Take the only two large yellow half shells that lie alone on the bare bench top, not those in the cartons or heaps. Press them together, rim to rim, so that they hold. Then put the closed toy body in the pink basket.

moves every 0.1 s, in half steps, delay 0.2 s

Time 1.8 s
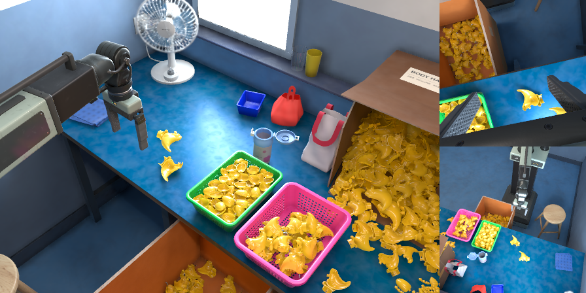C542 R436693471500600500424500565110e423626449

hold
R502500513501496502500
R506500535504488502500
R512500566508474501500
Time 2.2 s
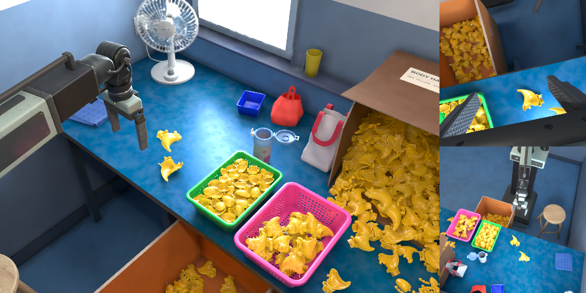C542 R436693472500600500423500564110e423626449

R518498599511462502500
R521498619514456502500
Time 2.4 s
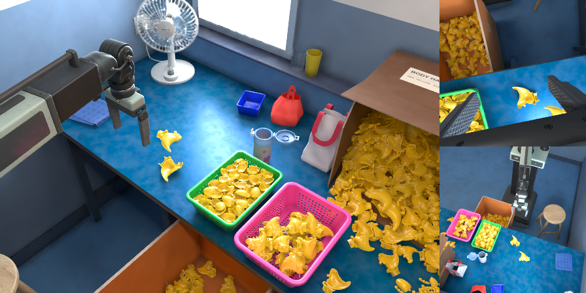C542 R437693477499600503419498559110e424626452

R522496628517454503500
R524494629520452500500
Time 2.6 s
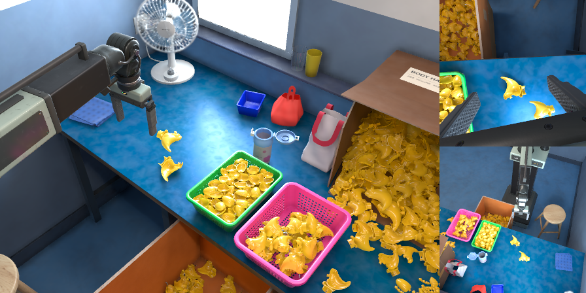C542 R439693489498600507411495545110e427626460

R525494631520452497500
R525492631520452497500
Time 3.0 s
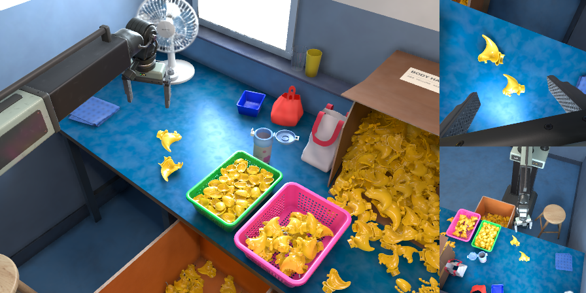C542 R444692518493598518401492509110e436626481

R523488622522456493500
R519490600518464494500
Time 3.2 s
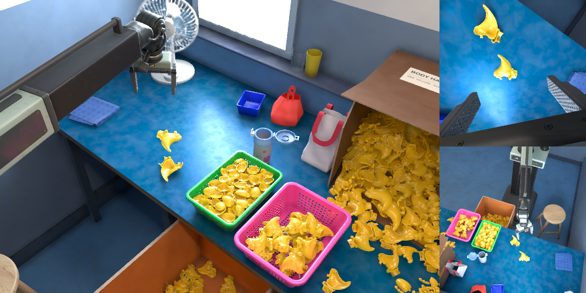C542 R447691532491597523401493491110e440626492

R514492572514476495500
R507494540509486496500
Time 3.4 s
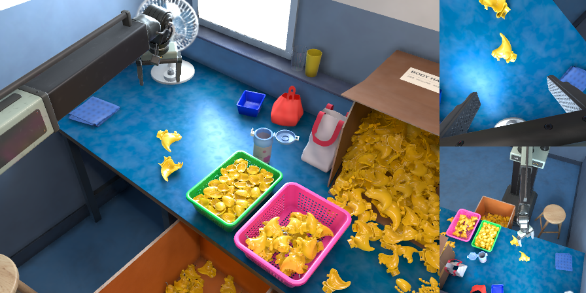C542 R450690545489595528403496474110e444626502

R502496513
hold
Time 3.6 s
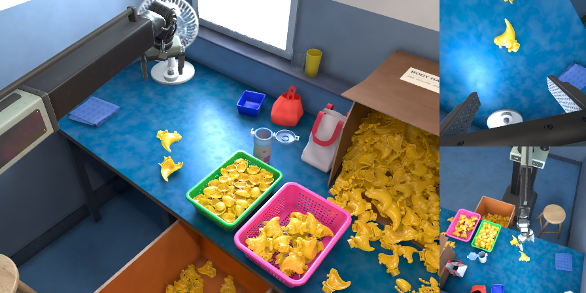C542 R451689551488594531406499467110e447626508

R500498500
hold
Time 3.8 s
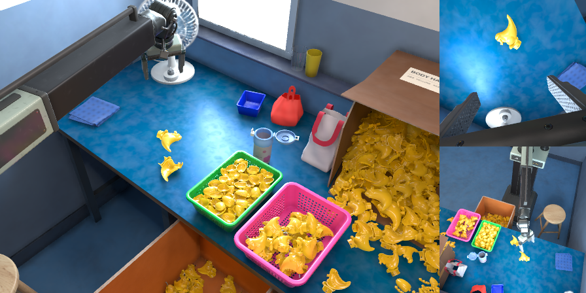C542 R451689552489594532406500465110e447626509

R500502500
R500508500e502510499
R500518500e502520499
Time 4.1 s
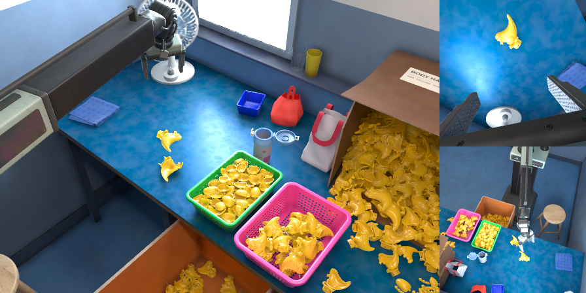C542 R451689552489594532406500466110e447626509

R500528500e502530499
R500538500e500536500
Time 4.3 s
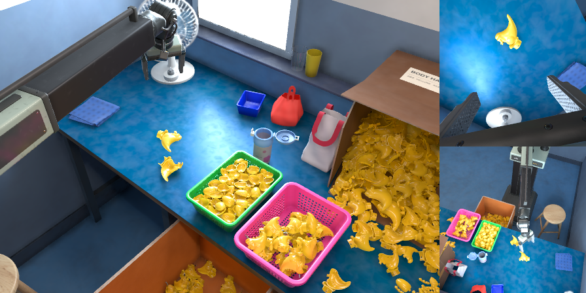C542 R451690552489594532406500466110e447627509

R500546500e500542503
R500552500e499544506
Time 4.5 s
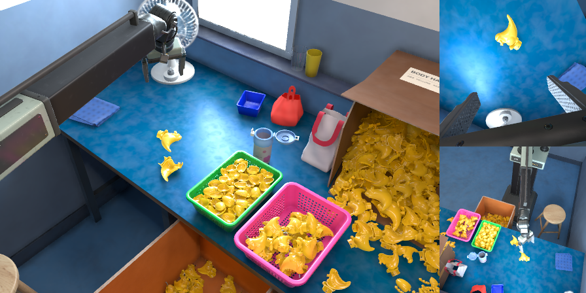C542 R451693552489594532406500466110e447630509

R499556498e499544508
R499552498e500542503
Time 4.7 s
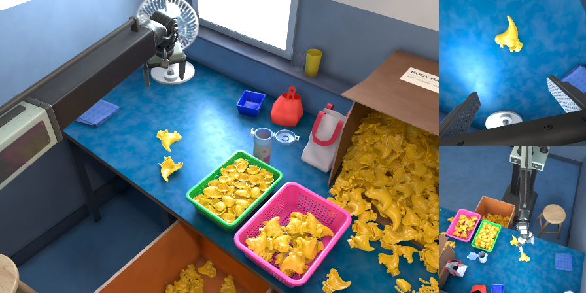C542 R451698552489594532406500466110e447635509

R500552500e501542502
R500552500e501542502
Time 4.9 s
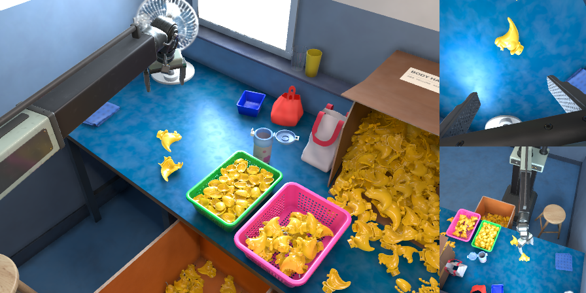C542 R451703552489595531406500466110e447640509

R500554500e501542504
R500554500e501544502
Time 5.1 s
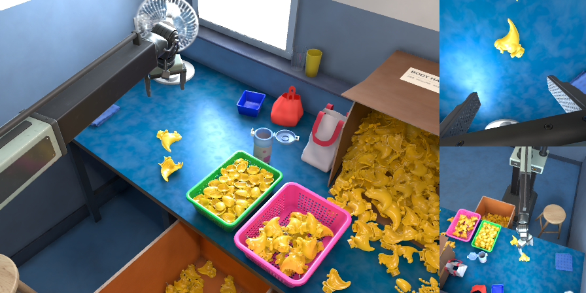C542 R451708552489595531406500466110e447645509

R500554500e501542502
R500552500e501542502
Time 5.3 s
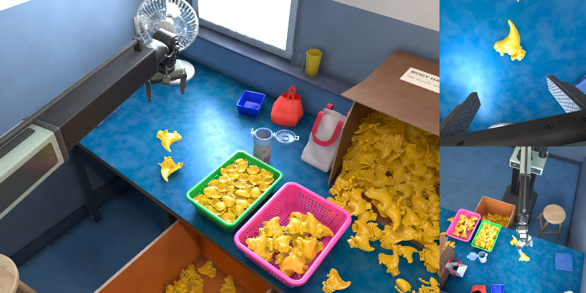C542 R451713552489595531406500466110e447650510

R500552500e501542502
R500552500e501542502
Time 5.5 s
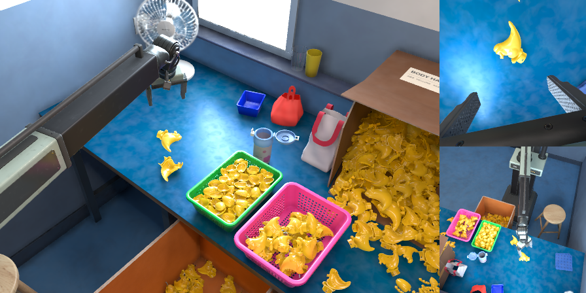C542 R451718552489595530406500466110e447655510

R500554500e501542502
R500552500e501542502
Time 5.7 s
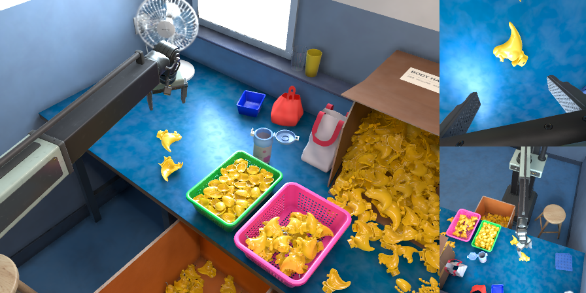C542 R451723552489595531406500466110e447660510

R500554500e501544502
R500552500e501542502
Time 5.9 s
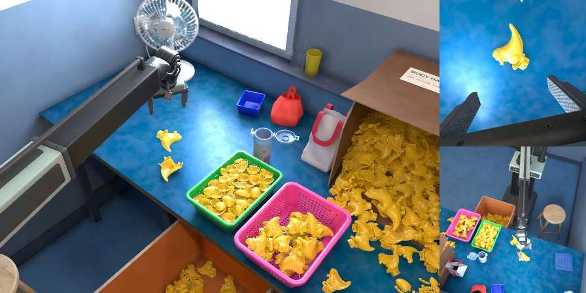C542 R451728552489595531406500466110e447665510

R500552500e500542500
R500554500e501542502
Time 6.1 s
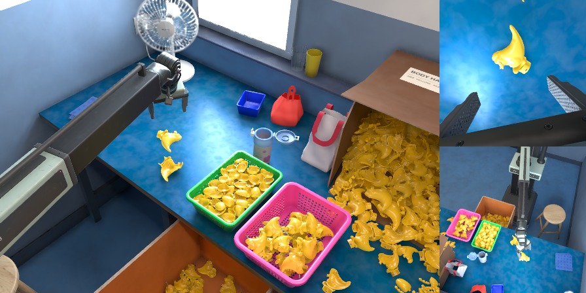C542 R451733552489595531406500466110e447670510

R500552500e501542502
R499550498e502542499
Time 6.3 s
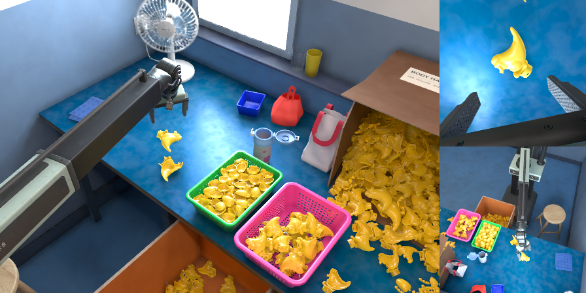C542 R451738552489595531406500466110e447675510

R499544498e502542496
R500536500e504540495
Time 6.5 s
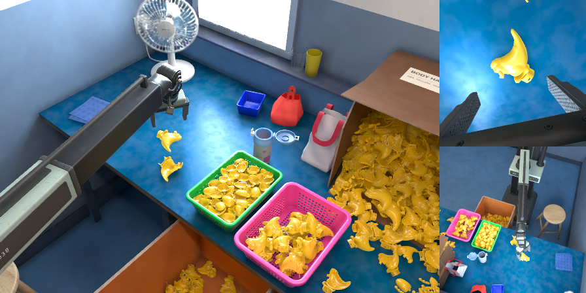C542 R451743552489595531406500466110e447680510

R500524500e503526498
R500510500e502510499
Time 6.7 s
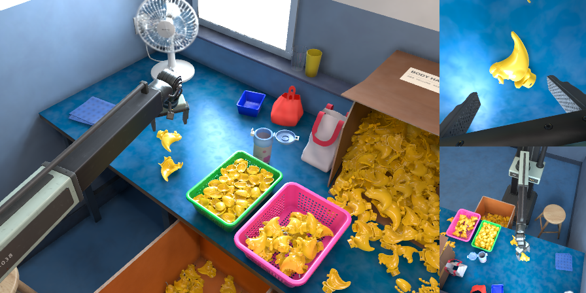C542 R451748552489594531406500466110e447685509

R500500500
hold
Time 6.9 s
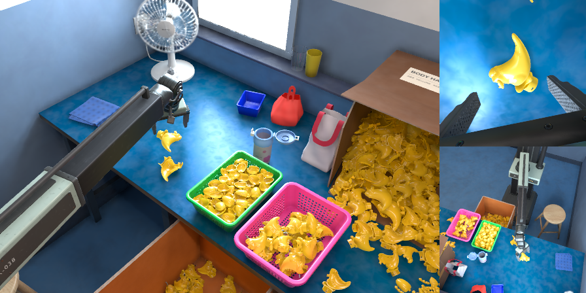C542 R451751552489594532406500466110e447688509

hold
hold
R500504500
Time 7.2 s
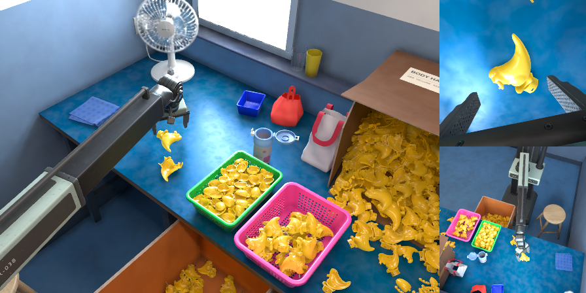C542 R451751552489594532406500466110e447688509

R500518500e502520499
R500536500e501534502
R500546500e501544502
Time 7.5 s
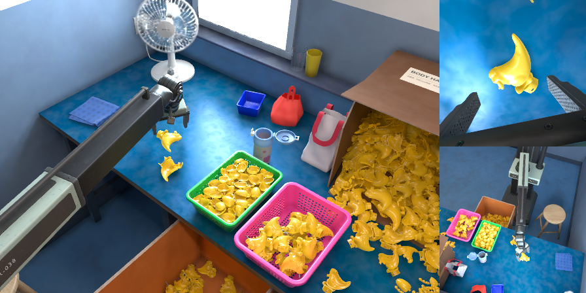C542 R451752552489594532406500466110e447689509

R500544500e502544499
R500534500e502534499
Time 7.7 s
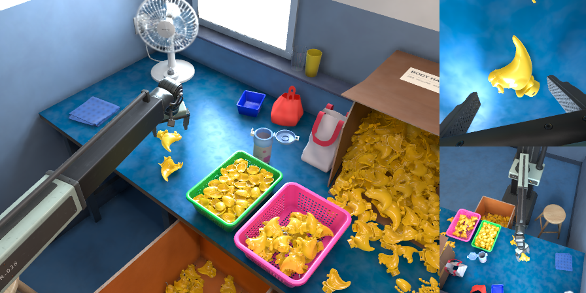C542 R451755552489594532406500466110e447692509

R500516500e502518499
hold
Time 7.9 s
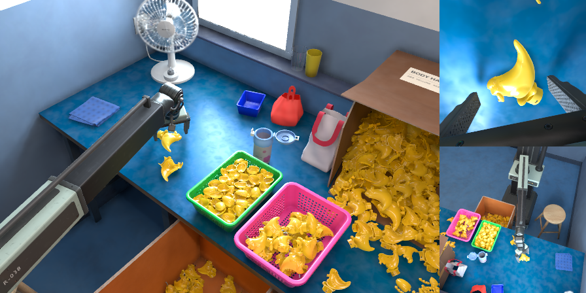C542 R451760552489594532406500466110e447697509

hold
R500500500500500500462
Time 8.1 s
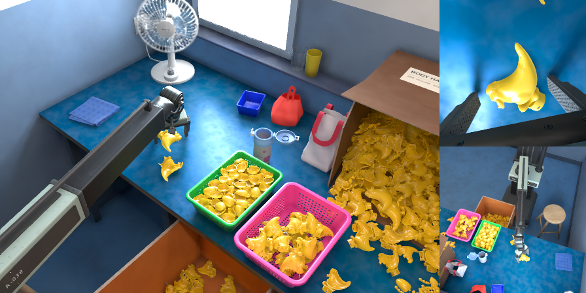C542 R451763552489594532406500466110e447700509

R500500500
hold
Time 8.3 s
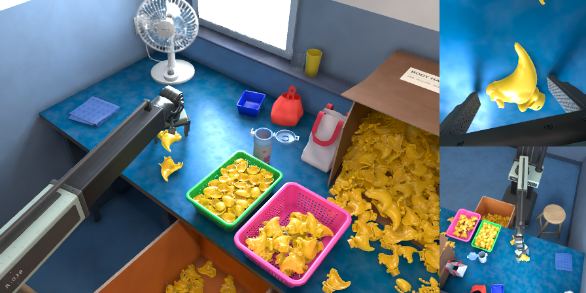C542 R451762552489594532406500466110e447699509

hold
hold
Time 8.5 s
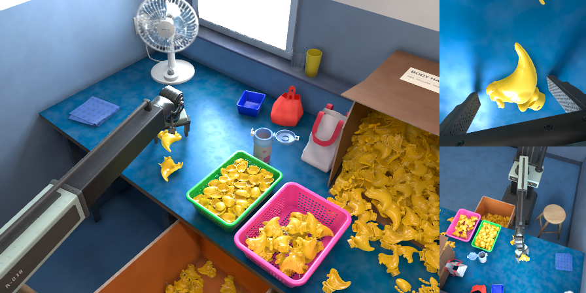C542 R451762552489594532406500466108e447699509

hold
hold
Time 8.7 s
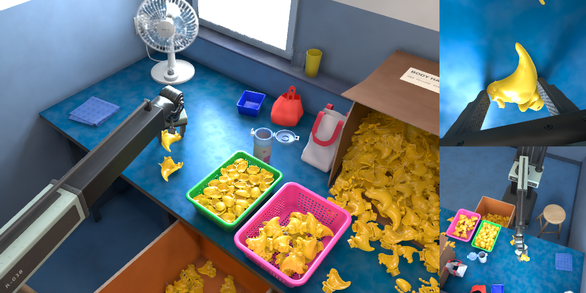C542 R451762552489594532406500466077e447699509

hold
R500496500
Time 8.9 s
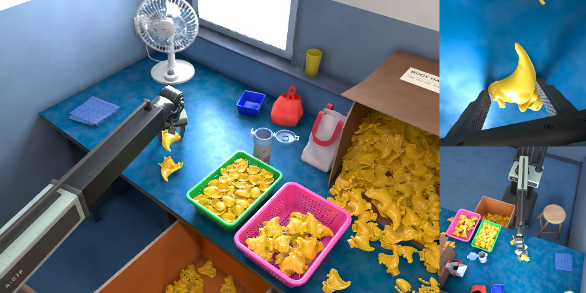C542 R451762552489594532406500466074e447699509

R500484500e502486499
R500468500e502470499
R500456500e502460496
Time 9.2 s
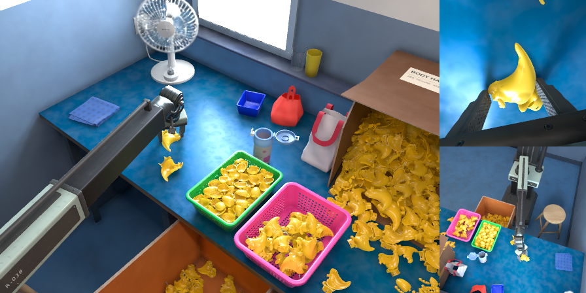C542 R451762552489594532406500466074e447699509

R499452498e502456496
R499456498e500456500
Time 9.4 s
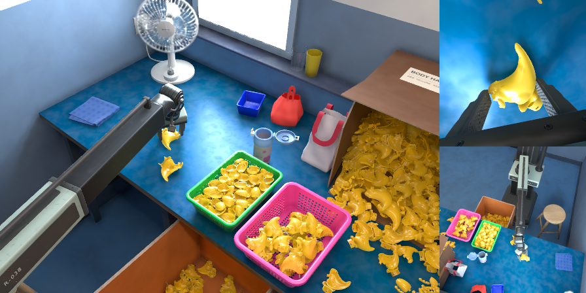C542 R451759552488594532406500466074e447696509

R500468500e501468502
hold
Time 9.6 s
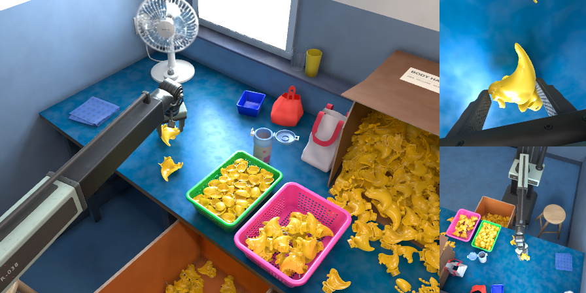C542 R451754552488594532406500466073e447691508

R500498500
hold
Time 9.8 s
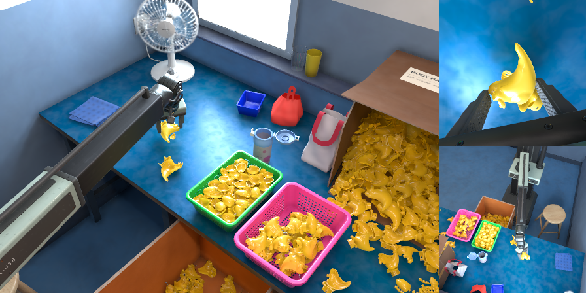C542 R451750552488594532406500466073e447687509

hold
R500498497
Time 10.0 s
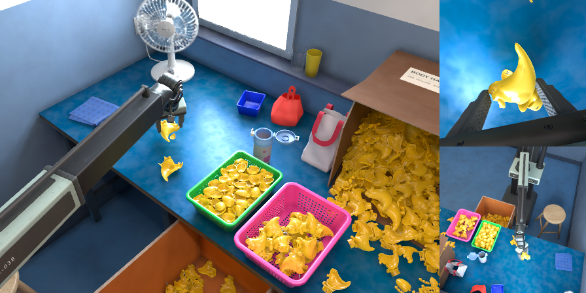C542 R451750552488594532406500466073e447687509

R503498483500502497500
R504500462502504493500
